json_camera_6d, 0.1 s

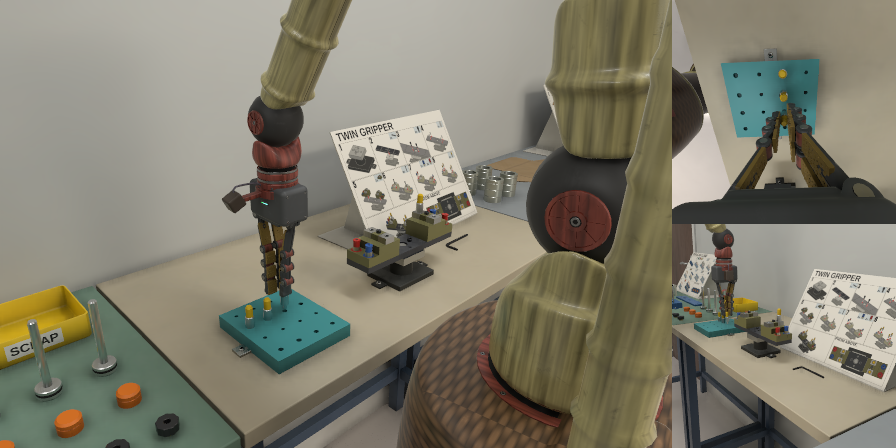R -93 100 866, -1 92 38, -68 -29 67, 10. Camera 504, 1 -93 -38
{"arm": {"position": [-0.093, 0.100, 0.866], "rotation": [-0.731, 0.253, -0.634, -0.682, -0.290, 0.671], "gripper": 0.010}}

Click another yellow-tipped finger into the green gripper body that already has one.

{"arm": {"position": [-0.083, 0.058, 0.855], "rotation": [-0.731, 0.254, -0.633, -0.682, -0.287, 0.673], "gripper": 0.000}}
